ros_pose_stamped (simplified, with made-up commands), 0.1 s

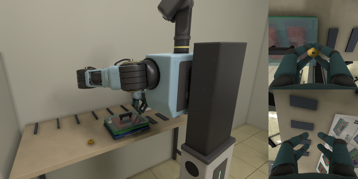R 358 -182 922, 0 0 -100, 100 5 0, 22, tips 18 -19 131, 19 19 131, -19 19 131, -19 -19 131. L 326 5 891, 0 0 -100, -13 -99 0, 0, tips 19 7 130, 19 -8 130, -19 -8 130, -19 10 130. Base. Camera -348 529 1267, 78 -56 -27, -59 -81 -1
right_pose: {position: {x: 0.3582, y: -0.1824, z: 0.9225}, orientation: {x: 0.690, y: 0.724, z: 0.000, w: 0.000}}
right_gripper: {position: 0.0222}
right_thumb: {thumb_x: 0.0183, thumb_y: -0.0192, thumb_z: 0.1311}
right_index: {index_x: 0.0186, index_y: 0.0192, index_z: 0.1312}
right_middle: {middle_x: -0.0186, middle_y: 0.0191, middle_z: 0.1312}
right_ring: {ring_x: -0.0186, ring_y: -0.0192, ring_z: 0.1312}
left_pose: {position: {x: 0.3261, y: 0.0050, z: 0.8908}, orientation: {x: 0.998, y: -0.065, z: -0.001, w: 0.000}}
left_gripper: {position: 0.0000}
left_thumb: {thumb_x: 0.0192, thumb_y: 0.0070, thumb_z: 0.1297}
left_index: {index_x: 0.0186, index_y: -0.0082, index_z: 0.1300}
left_middle: {middle_x: -0.0186, middle_y: -0.0084, middle_z: 0.1299}
left_ring: {ring_x: -0.0186, ring_y: 0.0098, ring_z: 0.1298}
base: {forward: 0.0000, left: 0.0000, turn_left: 0.000}

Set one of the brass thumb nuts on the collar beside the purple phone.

right_pose: {position: {x: 0.3581, y: -0.1825, z: 0.9224}, orientation: {x: 0.690, y: 0.724, z: 0.001, w: 0.000}}
right_gripper: {position: 0.0221}
right_thumb: {thumb_x: 0.0183, thumb_y: -0.0191, thumb_z: 0.1317}
right_index: {index_x: 0.0186, index_y: 0.0194, index_z: 0.1315}
right_middle: {middle_x: -0.0186, middle_y: 0.0191, middle_z: 0.1315}
right_ring: {ring_x: -0.0186, ring_y: -0.0192, ring_z: 0.1315}
left_pose: {position: {x: 0.3257, y: 0.0052, z: 0.8873}, orientation: {x: 0.998, y: -0.065, z: 0.000, w: 0.001}}
left_thumb: {thumb_x: 0.0182, thumb_y: 0.0022, thumb_z: 0.1277}
left_index: {index_x: 0.0186, index_y: -0.0004, index_z: 0.1268}
left_middle: {middle_x: -0.0186, middle_y: 0.0003, middle_z: 0.1260}
left_ring: {ring_x: -0.0186, ring_y: 0.0011, ring_z: 0.1260}
base: {forward: 0.0000, left: 0.0002, turn_left: 0.000}
